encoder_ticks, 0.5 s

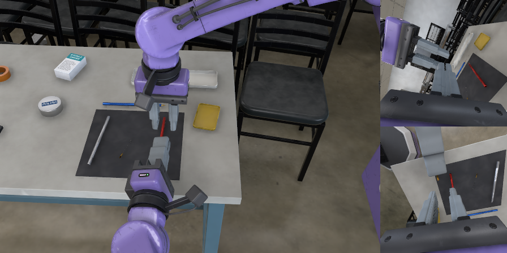R joints 154 -9 -3 93 31 -72 106, 529 -213 156, 0 0 -100, 100 0 0, 26. L joints 80 22 86 83 16 -34 4, 527 -155 151, 0 -100 0, -23 0 -97, 2. Torso joints 704. Camera 434 296 693, 6 -68 -73, -100 -10 1
3796,1941,2017,3110,2402,1232,3252,26,2956,2301,3027,2990,2227,1656,2096,2,704

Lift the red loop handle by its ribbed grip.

3647,1980,1978,3078,2354,1372,3149,26,3078,2389,2867,3056,2477,1575,2725,0,704
